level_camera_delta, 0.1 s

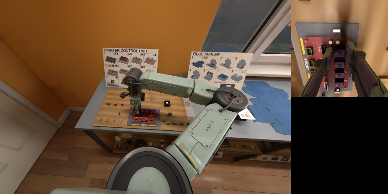R -52 514 357, 0 100 0, 6 0 100, 26. Base. Head 4 48. Camera 568, 0 74 67, 100 0 0

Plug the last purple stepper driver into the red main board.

R500498500 B500500500
